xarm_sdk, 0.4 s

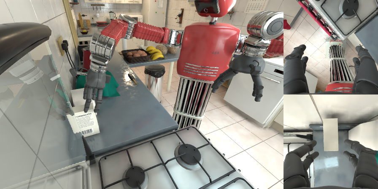R 705 -407 1028, 26 -26 -93, -71 -71 0, 73, tips 18 -45 146, 18 44 147, -18 44 147, -18 -43 147. L 470 127 1084, 0 0 -100, 0 -100 0, 126, tips 18 74 147, 18 -74 147, -18 -74 147, -18 74 147. Camera 1019 -44 1362, -76 -32 -56, -39 92 1
right.set_servo_cartesian([705.4, -406.9, 1028.4, -179.8, -21.6, -45.1])
right.set_gripper_position(490)
right.move_thumb(18.4, -44.6, 146.4)
right.move_index(18.4, 44.0, 146.6)
right.move_middle(-18.4, 44.2, 146.7)
right.move_ring(-18.4, -43.4, 146.8)
left.set_servo_cartesian([469.6, 127.5, 1083.7, 180.0, 0.1, 0.1])
left.set_gripper_position(850)
left.move_thumb(18.4, 74.0, 146.6)
left.move_index(18.4, -74.0, 146.6)
left.move_middle(-18.4, -74.0, 146.6)
left.move_ring(-18.4, 74.1, 146.5)

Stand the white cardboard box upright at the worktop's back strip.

right.set_servo_cartesian([653.2, -355.4, 1066.5, -180.0, -21.2, -45.1])
right.set_gripper_position(533)
right.move_thumb(18.4, -47.4, 146.3)
right.move_index(18.4, 47.7, 146.6)
right.move_middle(-18.4, 47.6, 146.6)
right.move_ring(-18.4, -47.7, 146.7)
left.set_servo_cartesian([469.7, 127.5, 1083.5, 180.0, 0.0, 0.1])
